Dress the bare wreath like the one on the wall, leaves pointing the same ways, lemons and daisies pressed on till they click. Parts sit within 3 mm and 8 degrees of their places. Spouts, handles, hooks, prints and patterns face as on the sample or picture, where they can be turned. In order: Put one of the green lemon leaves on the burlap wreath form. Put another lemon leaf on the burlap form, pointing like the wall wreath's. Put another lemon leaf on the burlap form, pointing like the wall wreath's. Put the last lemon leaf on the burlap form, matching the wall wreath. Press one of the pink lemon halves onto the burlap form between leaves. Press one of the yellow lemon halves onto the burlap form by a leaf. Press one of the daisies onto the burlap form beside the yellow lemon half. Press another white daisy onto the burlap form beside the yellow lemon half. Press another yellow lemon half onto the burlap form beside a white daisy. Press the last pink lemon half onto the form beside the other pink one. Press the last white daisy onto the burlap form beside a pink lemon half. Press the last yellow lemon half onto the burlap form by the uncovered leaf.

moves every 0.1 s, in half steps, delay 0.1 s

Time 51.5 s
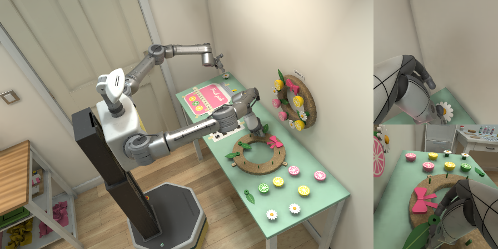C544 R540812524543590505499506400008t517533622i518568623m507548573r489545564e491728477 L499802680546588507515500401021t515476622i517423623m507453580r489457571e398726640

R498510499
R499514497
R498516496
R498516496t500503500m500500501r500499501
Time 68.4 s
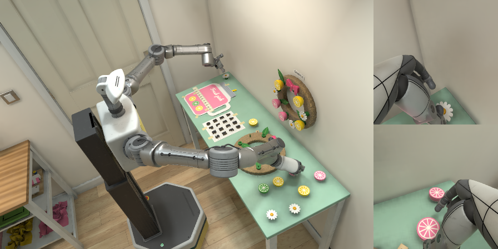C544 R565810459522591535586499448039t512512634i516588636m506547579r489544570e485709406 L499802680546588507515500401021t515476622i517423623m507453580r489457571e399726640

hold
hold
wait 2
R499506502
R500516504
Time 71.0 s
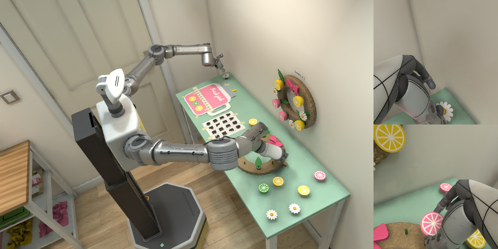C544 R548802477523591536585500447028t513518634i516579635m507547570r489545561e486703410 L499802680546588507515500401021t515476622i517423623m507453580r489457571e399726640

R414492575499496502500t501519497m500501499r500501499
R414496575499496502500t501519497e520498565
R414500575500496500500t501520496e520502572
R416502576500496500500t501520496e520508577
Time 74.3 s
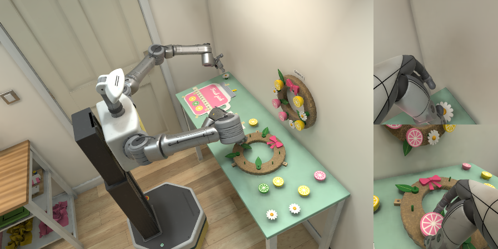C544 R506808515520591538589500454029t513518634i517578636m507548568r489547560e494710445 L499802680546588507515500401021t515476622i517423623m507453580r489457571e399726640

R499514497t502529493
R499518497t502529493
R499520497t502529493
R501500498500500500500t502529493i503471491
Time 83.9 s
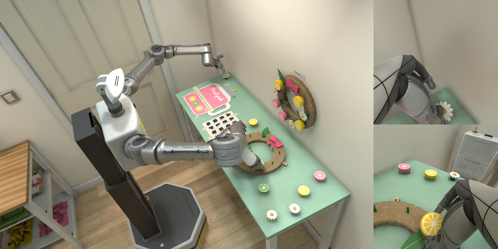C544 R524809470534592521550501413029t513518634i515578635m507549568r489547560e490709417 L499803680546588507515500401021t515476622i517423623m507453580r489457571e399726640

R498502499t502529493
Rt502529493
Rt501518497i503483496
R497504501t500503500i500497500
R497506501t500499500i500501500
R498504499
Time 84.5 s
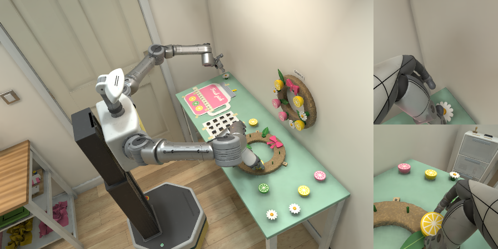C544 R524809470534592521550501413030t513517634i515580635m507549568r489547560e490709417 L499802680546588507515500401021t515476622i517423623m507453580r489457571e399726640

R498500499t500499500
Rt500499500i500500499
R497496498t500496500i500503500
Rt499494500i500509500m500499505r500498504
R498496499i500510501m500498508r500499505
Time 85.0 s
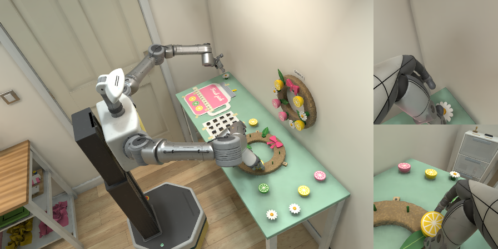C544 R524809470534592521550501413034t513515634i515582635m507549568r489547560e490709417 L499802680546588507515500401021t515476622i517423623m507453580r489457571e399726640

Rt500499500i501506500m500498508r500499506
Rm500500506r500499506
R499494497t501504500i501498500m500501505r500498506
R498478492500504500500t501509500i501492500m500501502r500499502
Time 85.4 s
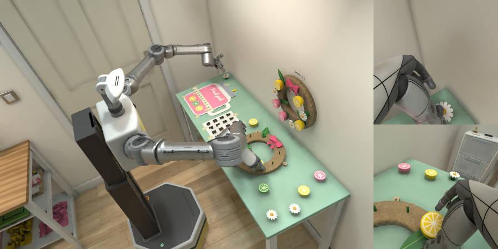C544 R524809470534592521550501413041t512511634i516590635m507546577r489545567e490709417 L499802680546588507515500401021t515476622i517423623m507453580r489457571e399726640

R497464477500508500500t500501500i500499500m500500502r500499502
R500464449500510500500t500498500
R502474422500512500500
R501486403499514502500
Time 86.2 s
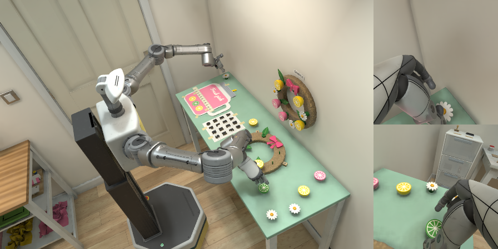C544 R525802443536592515535502407039t512513634i516589635m507547580r489543571e478703396 L499802680546588507515500401021t515476622i517423623m507453580r489457571e399726640

R501514396497516501500
R501516396497516501500
R501518403498514499500
R501518415500514500500
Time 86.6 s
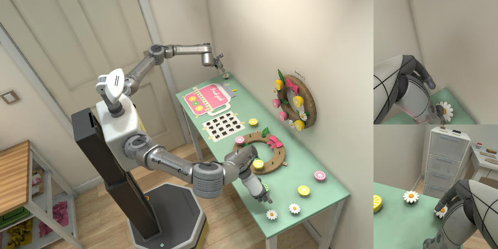C544 R525805421537592510525501403039t512513634i516589635m507547580r489543571e469704384 L499802680546588507515500401021t515476622i517423623m507453580r489457571e399726640

R500518433500514500500e488502486
R499516458498512499500
R499514478
R499506490
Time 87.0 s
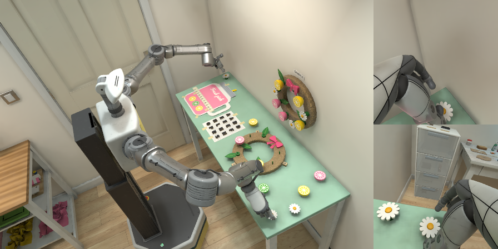C544 R526810406538592506516500401039t512513634i516589635m507547580r489543571e465705379 L499802680546588507515500401021t515476622i517423623m507453580r489457571e399726640

R498500496500502500500
hold
hold
R499506502
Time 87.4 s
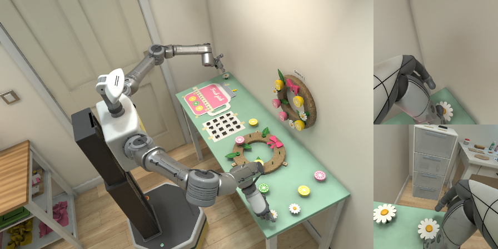C544 R526811404538592505514500401039t512513634i516589635m507547580r489543571e465705379 L499802680546588507515500401021t515476622i517423623m507453580r489457571e399726640

R501516503
R503522502499498502500
R503522502i500498500
R502518501t501504500i500494500
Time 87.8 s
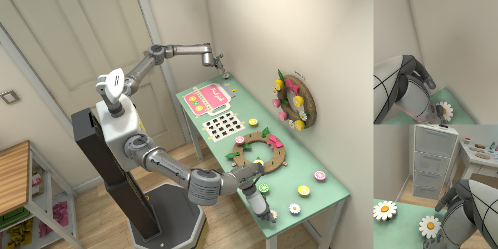C544 R526814405537593505515500401039t512513634i516589635m507547580r489543571e467707381 L499802680546588507515500401021t515476622i517423623m507453580r489457571e399726640

R500512500t501507500i500491500
Rt502509500i500490500
Rt501508500
Rt499497500i500499500
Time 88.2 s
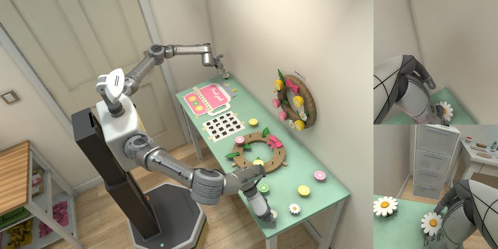C544 R527817405537593505515500401029t513519634i516581635m507547580r489543571e469709382 L499802680546588507515500401021t515476622i517423623m507453580r489457571e399726640

Rt500503499i501493499m500500499r500500499
Rt500511498i501486497m500500496r500500497
Rt501518497i502483496
R499496502t501517497m500500497r500500497
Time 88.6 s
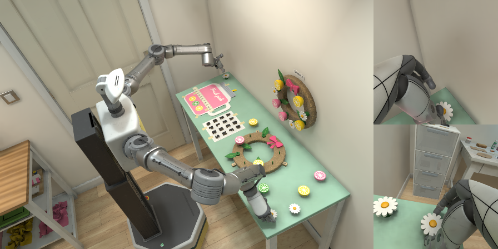C544 R527817405537593505515500401027t513518634i517578635m507547579r489543570e469709382 L499802680546588507515500401021t515476622i517423623m507453580r489457571e399726640

R497484510t501520496i502482496m500500497r500500497
R492470521t501519496m500500497r500500497
R484462546500498500500t501519497m500500497r500500497
R479460571500496500500t501518497m500500497r500501497
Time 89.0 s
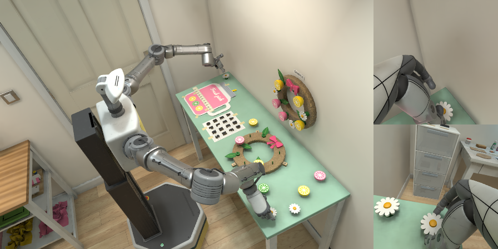C544 R527814407537593505515500401026t514520634i517578635m507547574r489543566e468707382 L499802680546588507515500401021t515476622i517423623m507453580r489457571e399726640

R476464588500496500500t501518497m500500497r500501497e533490543
R474470596500496500500t501519497m500500497r500501497e540492551
R472474599t501519497m500501497r500501498e545496561
R470478598500496500500t501519497
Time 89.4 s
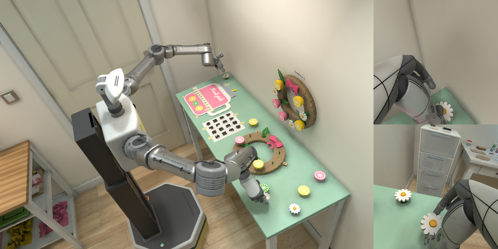C544 R522807425537593506518500402026t513520634i517577635m507547570r489544562e473705389 L499802680546588507515500401021t515476622i517423623m507453580r489457571e399726640

R472478599t501519496m500501498r500502499
R472482599500496500500t501519496
R471482601t501519496
R471484601502496501500t501519497e538502585
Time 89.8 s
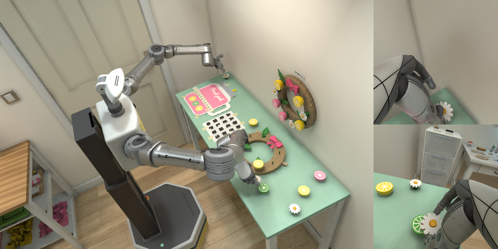C544 R516802446537593507520499402027t514520634i517578635m507548568r489546561e483705403 L499802680546588507515500401021t515476622i517423623m507453580r489457571e399726640

R472488599502496501500t501518497e534504592
R473492598500496500500t501518497e531510593
R474500587500496500500t501519496e527516585
R479508571t501519496e520518572
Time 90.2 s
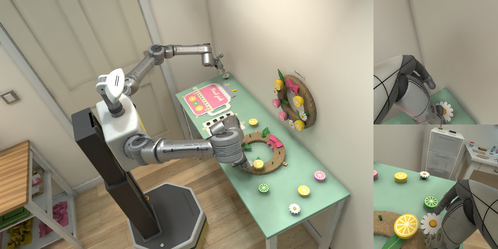C544 R510800468537593508523499403027t513520634i517578635m507548567r489547560e490706422 L499802680546588507515500401021t515476622i517423623m507453580r489457571e399726640

R485516545502496501500t501519496
R492518521t501519497
R497512505t501518497
R498504499t501518497
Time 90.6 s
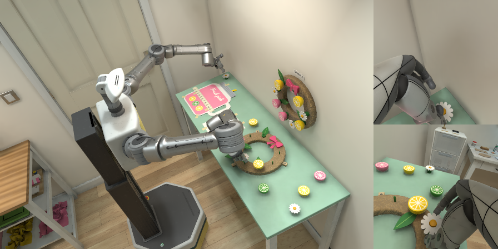C544 R507803480536593509525499403027t514520634i517578635m507548567r489547560e493710433 L499803680546588507515500401021t515476622i517423623m507453580r489457571e399726640

Rt501519496
Rt501519496
Rt501519496
Rt501519497
Rt501518497
Rt501518497
R499498497t501519496
Rt501519496
R499500497t501519496
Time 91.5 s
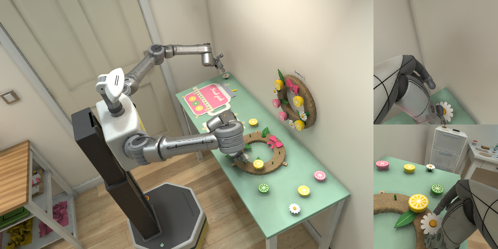C544 R507803480536593509525500403027t514520634i517578635m507548567r489547560e494710433 L499802680546588507515500401021t515476622i517423623m507453580r489457571e399726640

Rt501519497
R498500496501502498500t502523495i503477494
R496500495501506498500t502524494i503476493
R496504495501508498500t502524494
R498506496503506499500t501524495i502477494
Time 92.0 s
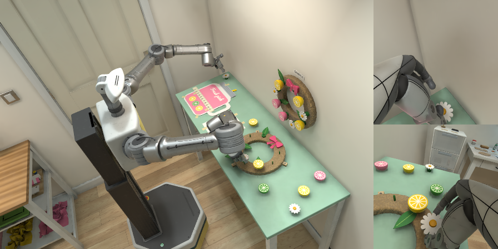C544 R507804479537592509523500403026t514520634i517577635m507548567r489547560e494711433 L499802680546588507515500401021t515476622i517423623m507453580r489457571e399726640

R499506497t501524495
R499506497500502500500t502523495
R498510496t501522495i503478494
R497510498t501520496i503479495
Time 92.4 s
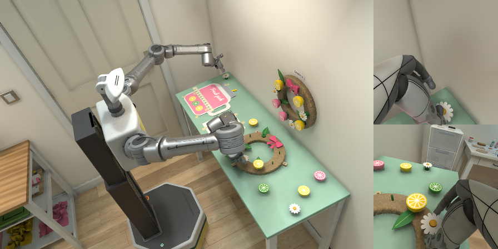C544 R507805479538592508520501402026t514520634i516578635m507548567r489547560e494712433 L499802680546588507515500401021t515476622i517423623m507453580r489457571e399726640

R498510499t501519496i503480495
R499512497t501519496i502481495
R499512497t501519496
R498510499t501521496i502479495
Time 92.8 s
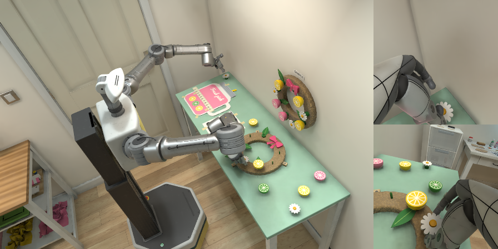C544 R507808479538592508520501402027t514520634i517577635m507548567r489547560e494714434 L499802680546588507515500401021t515476622i517423623m507453580r489457571e399726640

R498510499t501524495i503478494
R499508497t501512498i502488498
R499504497t500499500i500499500
R499498497i500501500
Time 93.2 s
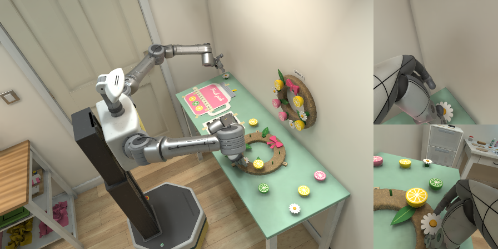C544 R507810479538592508520501402027t514520634i516577635m507548567r489547560e494716435 L499802680546588507515500401021t515476622i517423623m507453580r489457571e399726640

R498492499
R498488499t500500499i500501500
R500488500t500499500i500501500
R500488500t500497500i500503500
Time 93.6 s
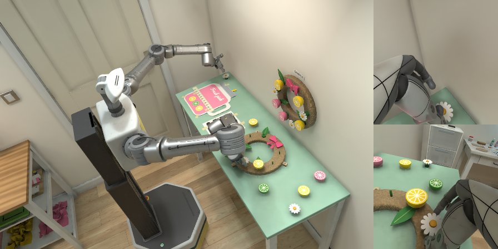C544 R507809479538592508520501402030t513517634i516580635m507548567r489547560e494715435 L499802680546588507515500401021t515476622i517423623m507453580r489457571e399726640

R501488498t500502501i500498500m500499513r500497511
R499490497t501507500i500495500
Rt502510500
Rt501505500i500495500
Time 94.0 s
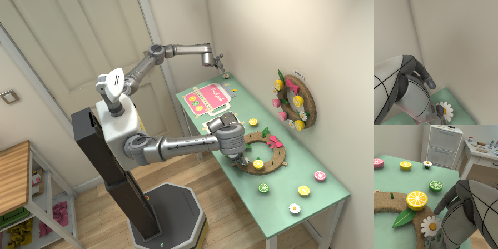C544 R507807479538592508520501402027t513519634i516578635m507547578r489544569e494713434 L499802680546588507515500401021t515476622i517423623m507453580r489457571e399726640

R498502499t501503500
Rt501503500
R498502499t500501500i500498500
R499506497t500510498i501488497m500500498r500500498
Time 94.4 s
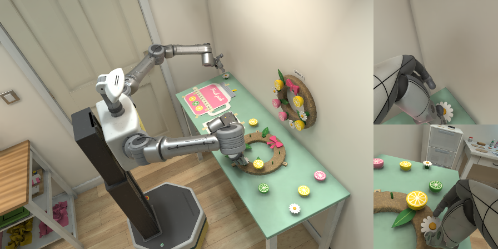C544 R507808479538592508520501402019t514525634i516574635m507547580r489544571e494714434 L499802680546588507515500401021t515476622i517423623m507453580r489457571e399726640

R499510497t500501500i499500500m499500500r500499500
R498510499t500501500m500500501r500500501
R498514499m500500501r500500501
R499518497i500502500
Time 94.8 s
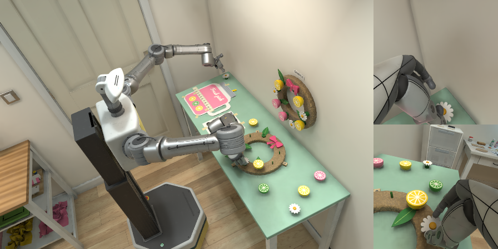C544 R507809479538592508520501402016t515527634i516572635m506547580r489543571e494715435 L499802680547588507515500401021t515476622i517423623m507453580r489457571e399726640

R499522497t500500501
R501500498500500500500
R500500496i499501501
hold
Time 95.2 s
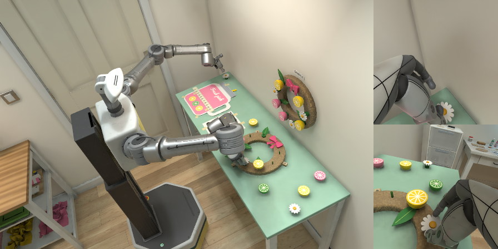C544 R507808480538592508520500402016t515529634i517574635m507547580r489543571e494715435 L499802681547588507515500401021t515476622i517423623m507453580r489457571e399726640

Ri499500500
hold
R499502497
Rt500499500
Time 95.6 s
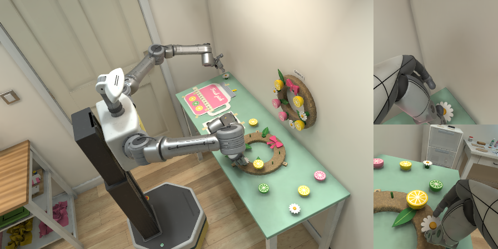C544 R507808479538592508520501402016t515528634i516574635m507547580r489543571e494715435 L499802680546588507515500401021t515476622i517423623m507453580r489457571e399726640

R498498496t499495500i500504500
R498492496t499490500i500509500
Rt498487500i500510500
Rt499492500i500505500
Rt500498500
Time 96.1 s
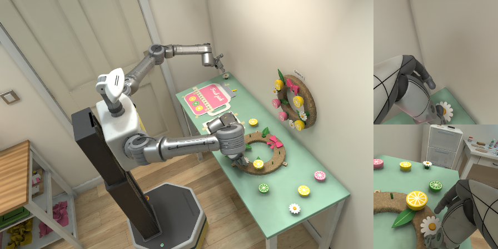C544 R507808479538592508520500402032t513517634i516584635m507547580r489543571e494714434 L499802680546588507515500401021t515476622i517423623m507453580r489457571e399726640

R498498499502500501500t500502500
hold
hold
R502482492t500499500i500501500
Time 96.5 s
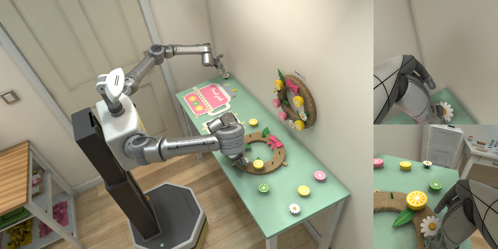C544 R507808479538592509520501402031t513518634i516584635m507547580r489543571e494714434 L499802680546588507515500401021t515476622i517423623m507453580r489457571e399726640

R511466481t499495500i500505500
R526464455
R542472429499498497500i500504500
R552484412
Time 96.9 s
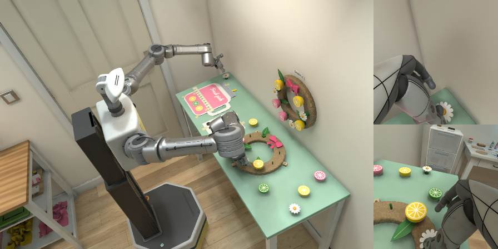C544 R511802473538592509520501402038t512514635i516588635m507547580r489543571e492709428 L499803680546588507515500401021t515476622i517423623m507453580r489457571e399726640

R556494405
R558502404
R558504404499500497500e471494434
R557508406e472494442
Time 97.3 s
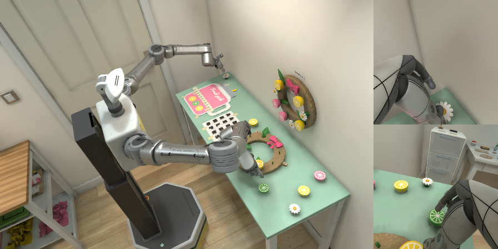C544 R524801453539592509521501402039t512513635i516589635m507547580r489543571e486706409 L499802680546588507515500401021t515476622i517423623m507453580r489457571e399726640

R557510406e471500446
R557512406500500496500e473506452
R556512405e476508458
R556514408e481510466
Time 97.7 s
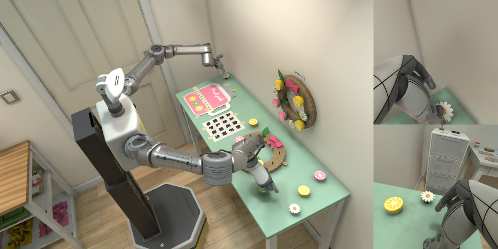C544 R537804433540591509521500402039t512513635i516589635m507547580r489543571e479705396 L499802680546588507515500401021t515476622i517423623m507453580r489457571e399726640

R556516408e484512472
R550518418499500497500e489514480
R542518432e495518488
R528518452e503514499
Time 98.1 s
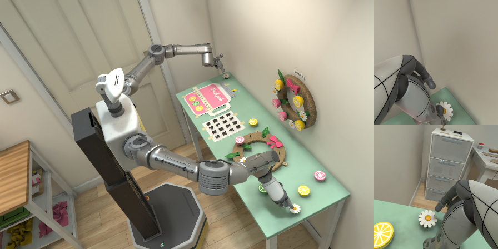C544 R548808414541591509521500402039t512513635i516589635m507547580r489543571e475707389 L499802680546588507515500401021t515476622i517423623m507453580r489457571e399726640

R517514471499500497500
R506508490
R499502497501500498500
hold
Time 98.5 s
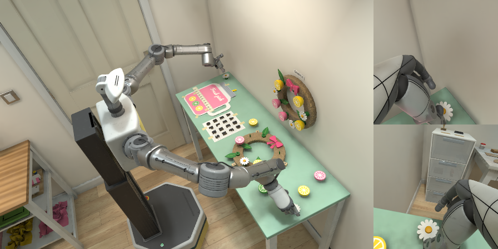C544 R552811408542591509521500402039t512513635i516589635m507547580r489543571e475709388 L499802680546588507515500401021t515476622i517423623m507453580r489457571e399726640

hold
hold
hold
R498498503
R497496505
